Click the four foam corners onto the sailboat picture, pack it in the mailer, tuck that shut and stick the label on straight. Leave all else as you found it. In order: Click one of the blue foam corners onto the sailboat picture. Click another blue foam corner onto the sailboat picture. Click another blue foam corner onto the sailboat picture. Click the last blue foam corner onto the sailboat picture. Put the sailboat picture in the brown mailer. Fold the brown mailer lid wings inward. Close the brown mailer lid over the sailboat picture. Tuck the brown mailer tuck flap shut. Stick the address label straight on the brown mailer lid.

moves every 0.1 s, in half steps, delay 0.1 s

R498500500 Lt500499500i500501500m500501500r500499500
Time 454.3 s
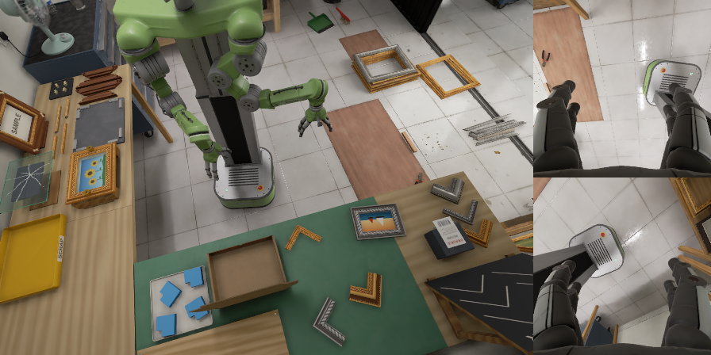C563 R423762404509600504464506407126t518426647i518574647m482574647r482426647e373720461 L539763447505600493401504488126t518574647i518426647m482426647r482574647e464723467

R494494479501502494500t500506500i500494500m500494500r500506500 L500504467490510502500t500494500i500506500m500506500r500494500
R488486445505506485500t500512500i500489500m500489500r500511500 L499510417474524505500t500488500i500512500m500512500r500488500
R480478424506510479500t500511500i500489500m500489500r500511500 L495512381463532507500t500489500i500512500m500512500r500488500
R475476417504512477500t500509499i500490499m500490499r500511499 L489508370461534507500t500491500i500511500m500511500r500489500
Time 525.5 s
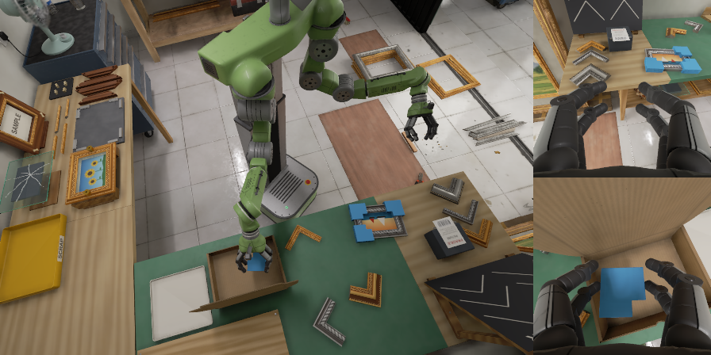C563 R471748285503581442400504501065t518460646i518541647m482541647r482459647e476725394 L650745418508553416400501491044t518530647i518470647m482470647r482529647e571728479

Rm500498500 B501510508
B502510508
B502510508
Rm500498499 B501510508
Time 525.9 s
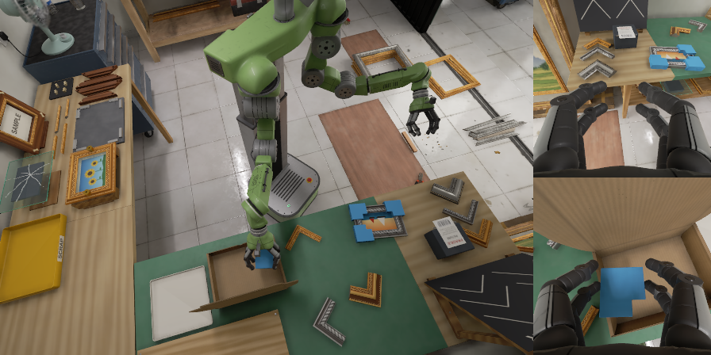C563 R478748288504581442400504499065t518460646i518541647m482541647r482459647e481725396 L654745425510553416401501489044t518530647i518470647m482470647r482529647e573728484

B501509508
B501508507
B501506505
Rm500499500 B501505504
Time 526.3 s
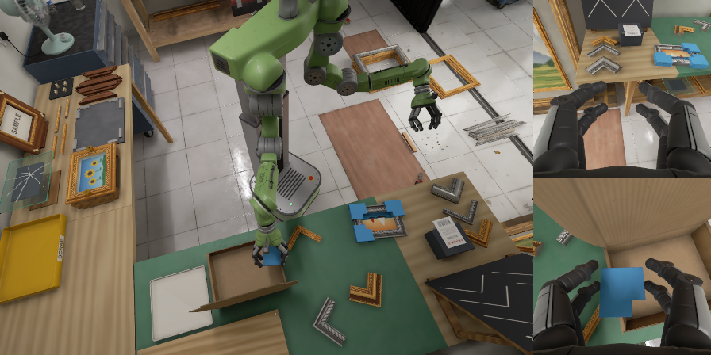C563 R485748290505581442400504497065t518460646i518541647m482541647r482459647e485725398 L658745431512553416401501487044t518530647i518470647m482470647r482529647e576728489

B501504503
hold
hold
B500501501
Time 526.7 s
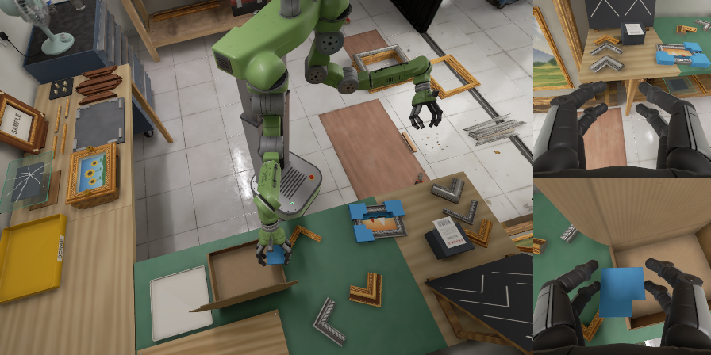C563 R488748291506581442400504496065t518460646i518541647m482541647r482459647e487725399 L660745434512553416401501486044t518530647i518470647m482470647r482529647e577728490

B500503503
B500505505
B501507506
B501508506
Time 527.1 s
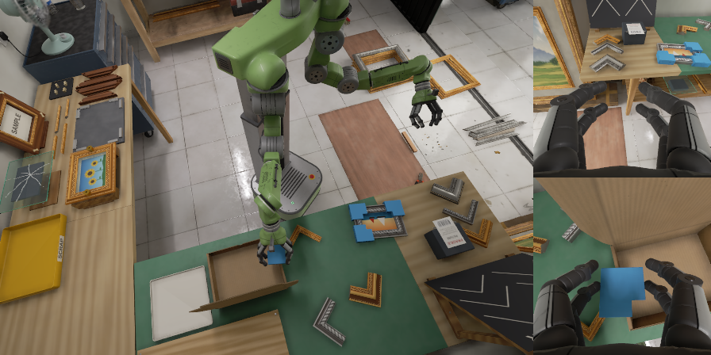C563 R489749292506581442400504495065t518460646i518541647m482541647r482459647e488725400 L660745435513553416401501485044t518530647i518470647m482470647r482529647e577728492

Rm500499500 B501509507
B501509508
B502510508
B502510508
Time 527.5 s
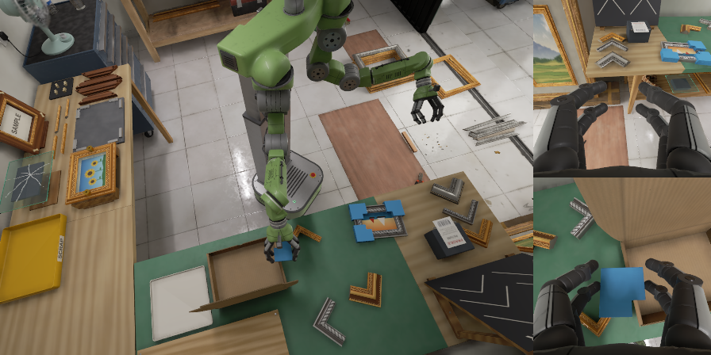C563 R496748294508581442400504493065t518460646i518541647m482541647r482459647e492725402 L664745442515553417401501483044t518530647i518470647m482470647r482529647e579728496

B501510508
B501510508
B501509508
B501508507
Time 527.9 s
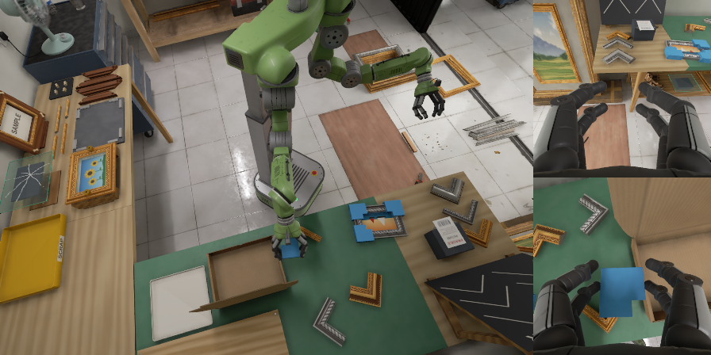C563 R503748297509581443401504491065t518460646i518541647m482541647r482459647e497725405 L667745448517553417402501481044t518530647i518470647m482470647r482529647e581728501

B501507506
B501506505
B501504504
hold
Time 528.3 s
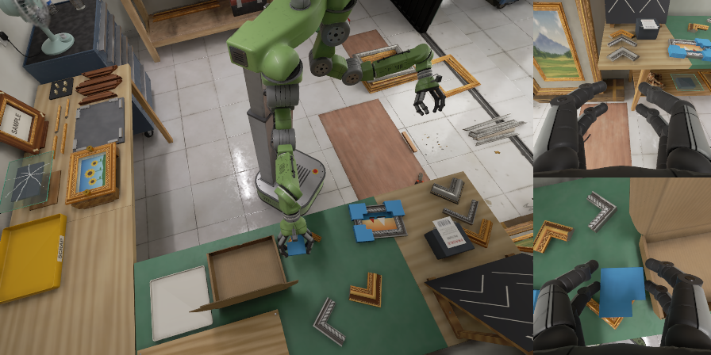C563 R509748300510581443401504489065t518460646i518541647m482541647r482459647e500725408 L670745454518553417402501479044t518530647i518470647m482470647r482529647e583728505

hold
B500501501
B500503502
B501505504
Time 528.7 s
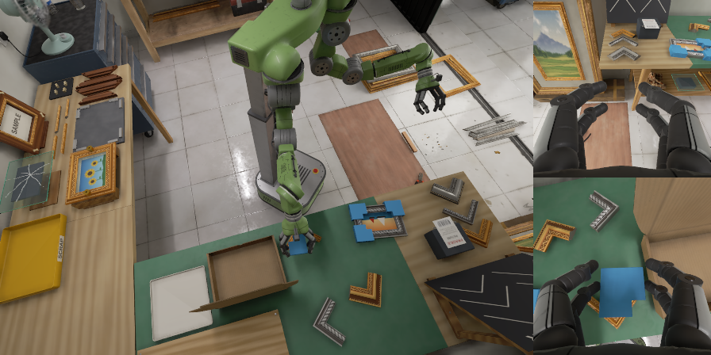C563 R510748300510581443401504488065t518460646i518541647m482541647r482459647e501725408 L670745455519553417402501478044t518530647i518470647m482470647r482529647e583728505

B501506505
B501508506
B501509507
B501509507
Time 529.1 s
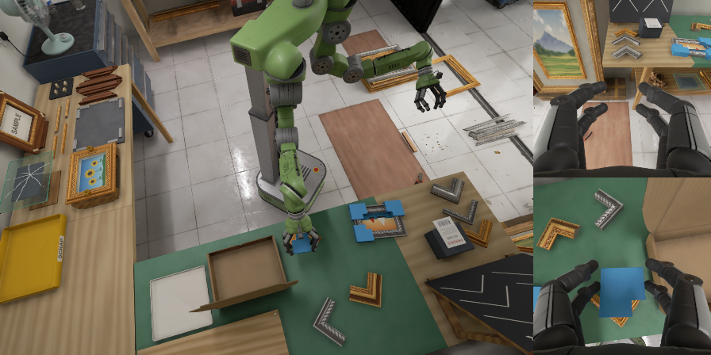C563 R514748302511581443401504487065t518460646i518541647m482541647r482459647e503725410 L672745459520553418403501477044t518530647i518470647m482470647r482529647e584728508

B501509508
B502510508
Rm500499500 B502510509
B501510508
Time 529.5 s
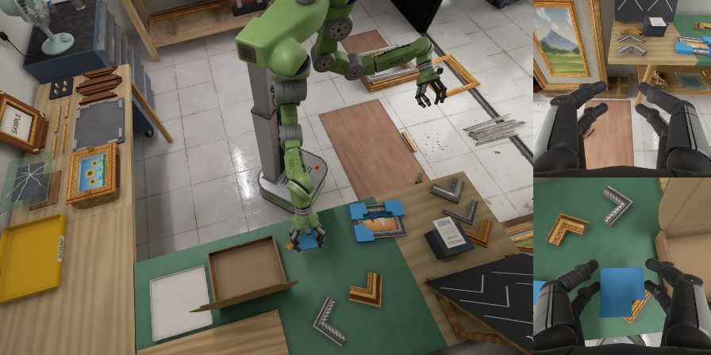C563 R520748305512581443401504485065t518460646i518541647m482541647r482459647e508725413 L675745466522553418403501475044t518530647i518470647m482470647r482529647e586728513

B501510508
B501509507
B501507506
B501506505
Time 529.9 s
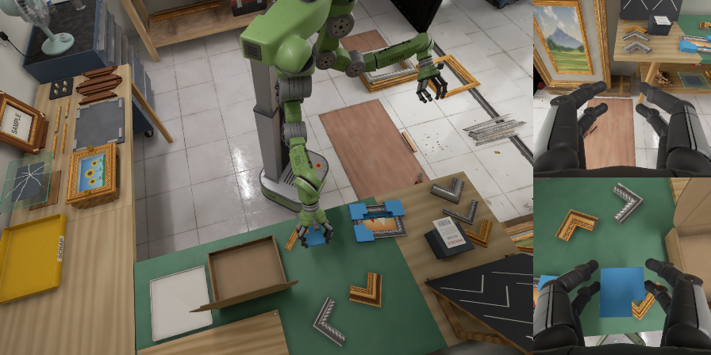C563 R527748309514581443402504482065t518460646i518541647m482541647r482459647e512725416 L678745473524553419404501472044t518530647i518470647m482470647r482529647e588728518

B501504504
B500503503
hold
B500501501
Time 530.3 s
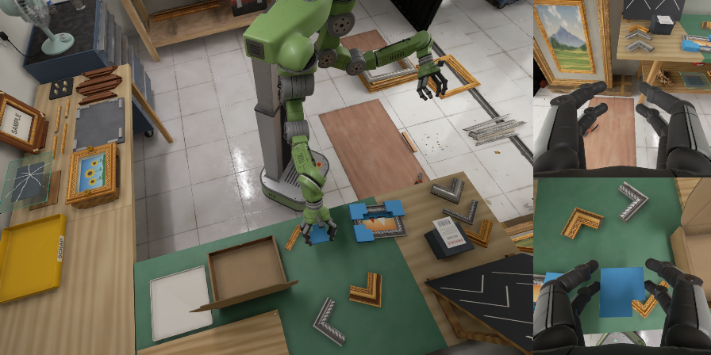C563 R531748310514581444402504481065t518460646i518541647m482541647r482459647e514725417 L680745477525553419404501471044t518530647i518470647m482470647r482529647e589728521

B501502501
B501504503
B501506504
B501507506
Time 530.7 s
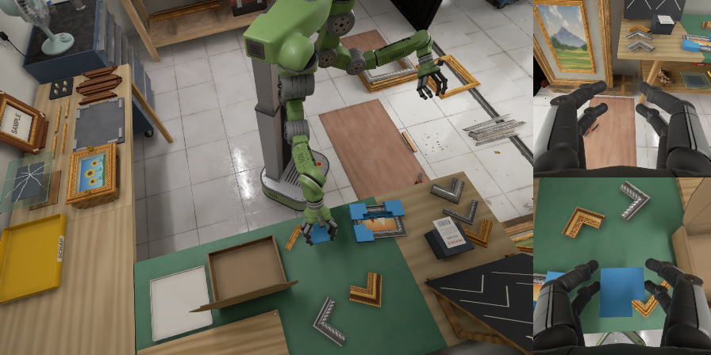C563 R532748311515581444402504481065t518460646i518541647m482541647r482459647e515725418 L680745478525553419404501471044t518530647i518470647m482470647r482529647e589728522

B501508507
B501509508
B501510508
B501510508
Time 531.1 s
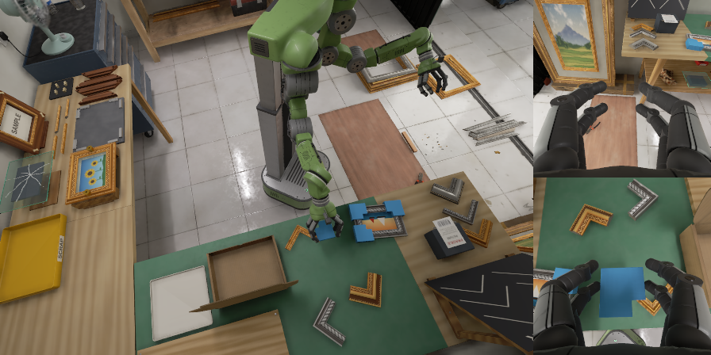C563 R537748314516581444402504479065t518460646i518541647m482541647r482459647e518725421 L682745484527553420405501469044t518530647i518470647m482470647r482529647e590728526

B502510508
B502510508
B501510508
B501509508
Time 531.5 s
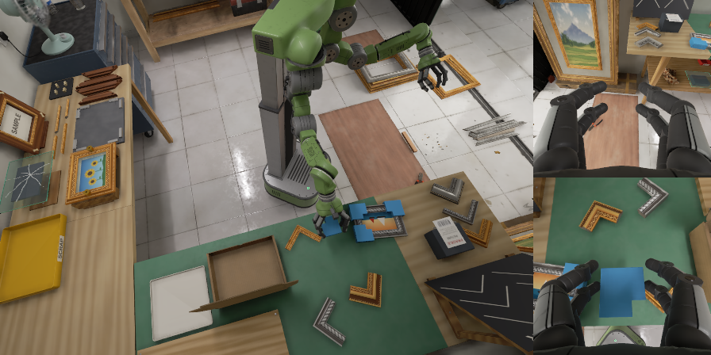C563 R544748318517581444403504476065t518460646i518541647m482541647r482459647e522725424 L685745492529553420406501467044t518530647i518470647m482470647r482529647e592728531

B501507507
B501506505
B501505504
B501503503
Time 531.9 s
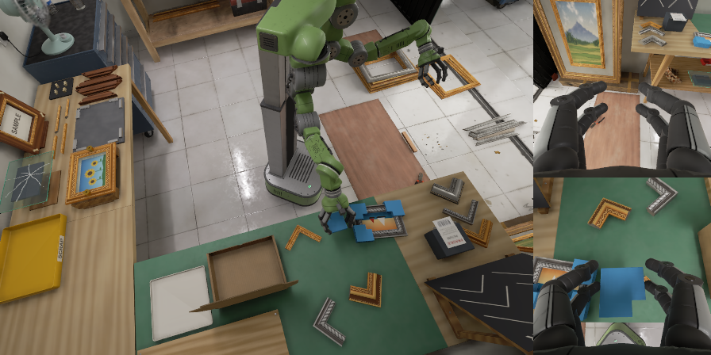C563 R550748322518581445403504474065t518460646i518541647m482541647r482459647e525725427 L687745498530553421406501465044t518530647i518470647m482470647r482529647e593728535

B500501501
B500501501
B500503502
B501506505
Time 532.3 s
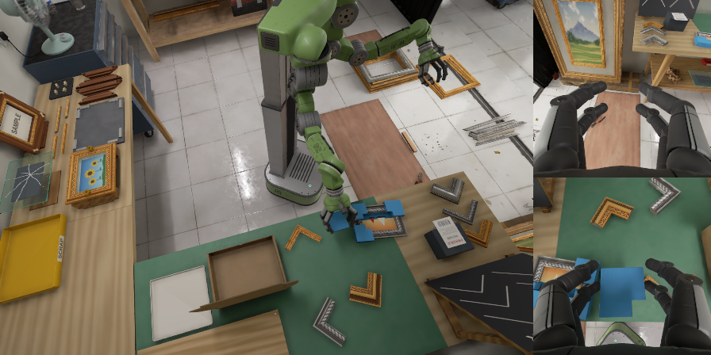C563 R551748322519581445404504474065t518460646i518541647m482541647r482459647e526725428 L687745499531553421407501464044t518530647i518470647m482470647r482529647e593728537

B501509507
B501511509
B502512510
B502514511
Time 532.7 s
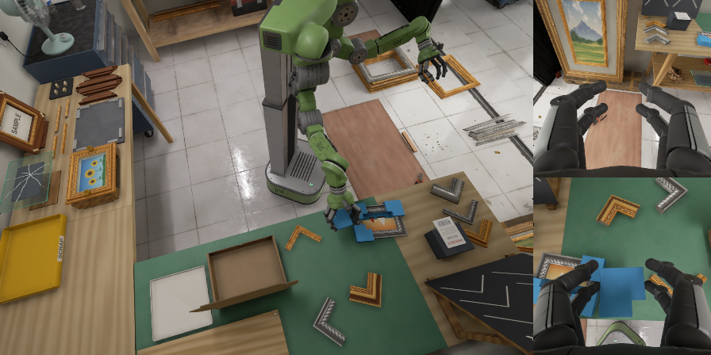C563 R556749326520581445404504472065t518460646i518541647m482541647r482459647e529725431 L688745505532553422407501462044t518530647i518470647m482470647r482529647e594728541

B502515512
B502516513
B502516514
B502516514
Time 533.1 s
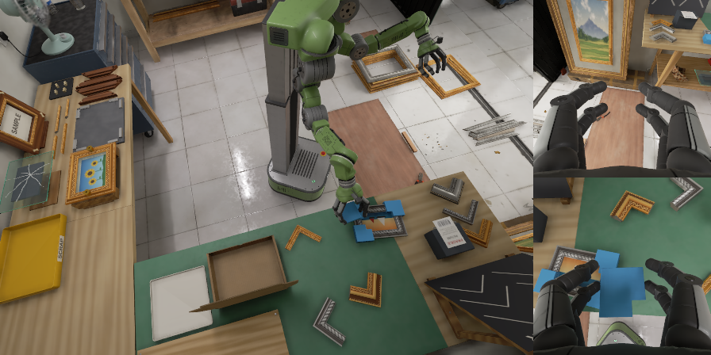C563 R565748332522581446405504468065t518460646i518541647m482541647r482459647e535725436 L691745517535553423409501459044t518530647i518470647m482470647r482529647e596728549

B502516513
B502515512
B502513511
B502511510
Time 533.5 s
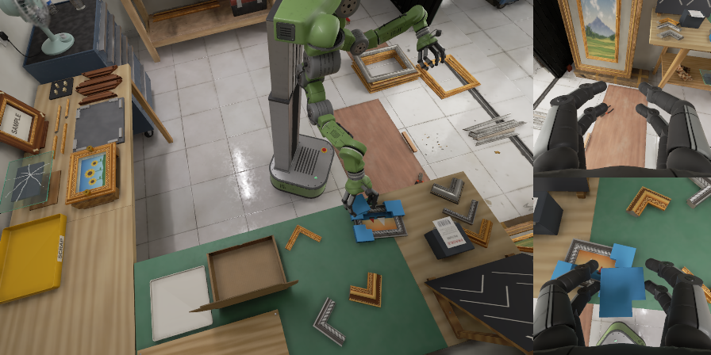C563 R575748340524581447407504465065t518460646i518541647m482541647r482459647e541725443 L694745529538553424410501455044t518530647i518470647m482470647r482529647e597728557

B501509508
B501507505
B501504503
hold
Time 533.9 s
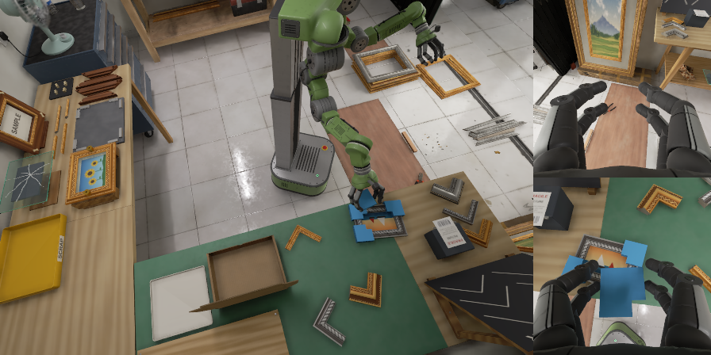C563 R581748345525581447407504462065t518460646i518541647m482541647r482459647e544725446 L696745537540553425412501453044t518530647i518470647m482470647r482529647e598728562

hold
hold
hold
hold
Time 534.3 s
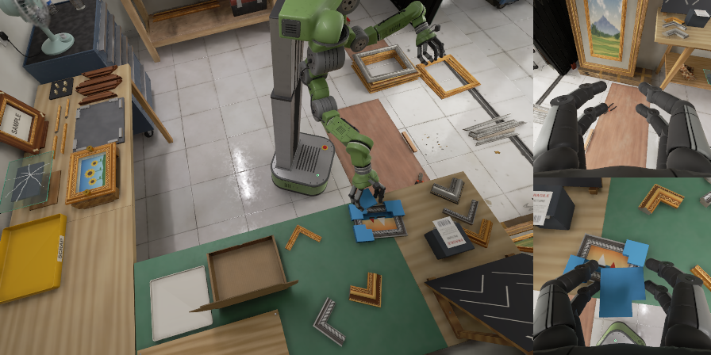C563 R582748345525581448407504462065t518460646i518541647m482541647r482459647e545725447 L696745537540553425412501453044t518530647i518470647m482470647r482529647e598728563

hold
R539514477498508500500 L492498499
R579532451496518501500m500499499 L485496497
R597540442494522501500 L484494493
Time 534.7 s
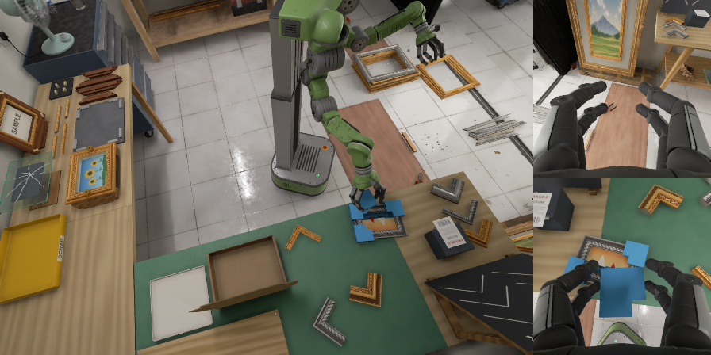C563 R585749343524581447407504464065t518460646i518541647m482541647r482459647e546725445 L695745537540553425412501453044t518530647i518470647m482470647r482529647e598728562

R598542444492522499500 L486494492500500500500
R598540446490522500500m500499500 L485496495
R598540448490522502500 L481496497
R601540451490522502500 L481494497
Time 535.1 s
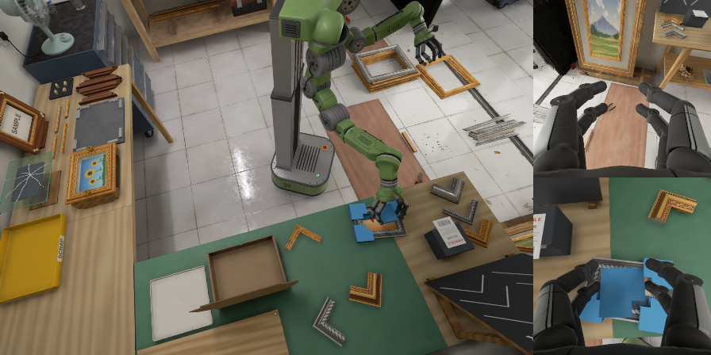C563 R605759330514579440402502480065t518460646i518541647m482541646r482459647e557724433 L692744535540553425412501453044t518530647i518470647m482470647r482529647e595728562

R594538457492518499500 L483494497498500500500
R560522473494510499500m500499501 L489496498
hold
R500498502 L496498503500500500500
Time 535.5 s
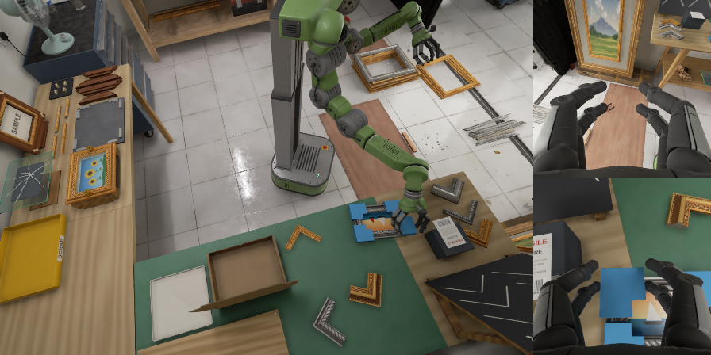C563 R623766321505576435400500493065t518460646i518541647m482542646r482459647e571720422 L689743535540553425412500453044t518530647i518470647m482470647r482529647e592729561

Rm500498500 L496498503
hold
hold
Rm500498500
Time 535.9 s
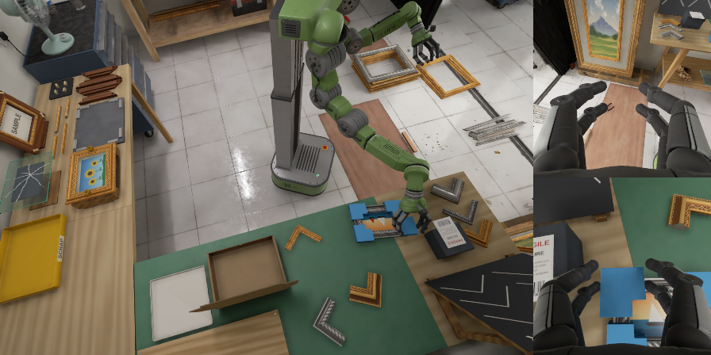C563 R623766321505575435400500493065t518460646i518541647m482542647r482459647e571721422 L689743535540553425412500453044t518530647i518470647m482470647r482529647e592729561

L500500500
hold
hold
R496514499500502500500m500498500
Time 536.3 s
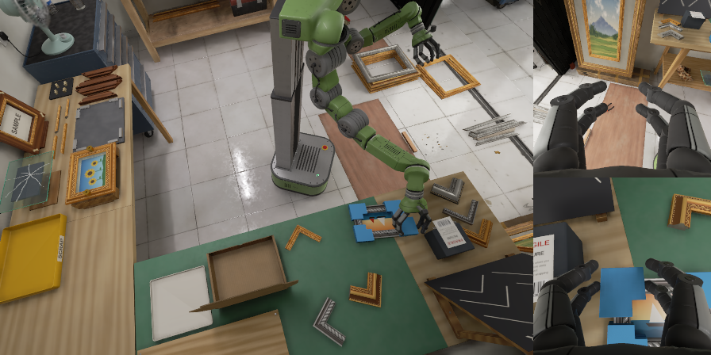C563 R624766321505576435400500492065t518460646i518541647m482541647r482459647e571721422 L689743534540553425412500453044t518530647i518470647m482470647r482529647e592729561

R495528497
R495536497502502500500
R495532495
R495526497
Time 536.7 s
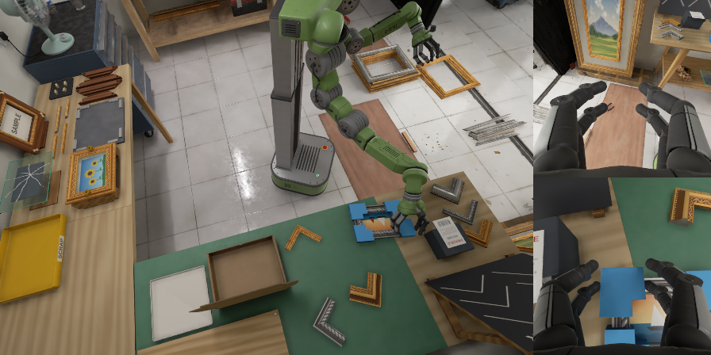C563 R623771321504576435400500494065t518460646i518541647m482541647r482459647e572721421 L689743535540553425412500453044t518530647i518470647m482470647r482529647e592729561

R496520503
R495512507m500497499
R492504510
R493504507r500503500
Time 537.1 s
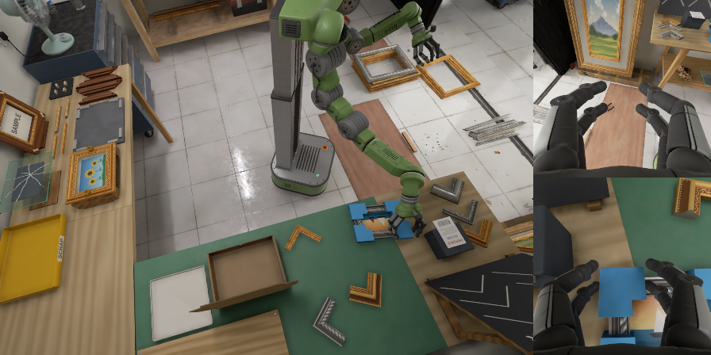C563 R622776320504576435400500494065t518460646i518541647m482542647r482458647e572723421 L689743534540553425412500453044t518530647i518470647m482470647r482529647e592729561

R496506503
R498506500r500504500
Rm500496500
Rr500505500
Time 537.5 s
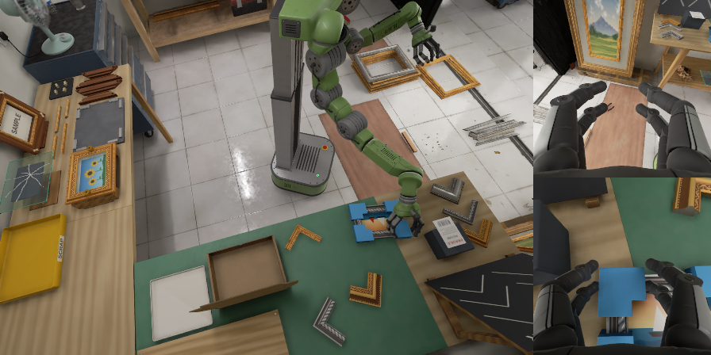C563 R622777321504576435400500494065t518460646i518541647m482542646r482457647e571723422 L689743535540553425412500453044t518530647i518470647m482470647r482529647e592729561

hold
hold
Rr500506499
R498496502m500495500
hold
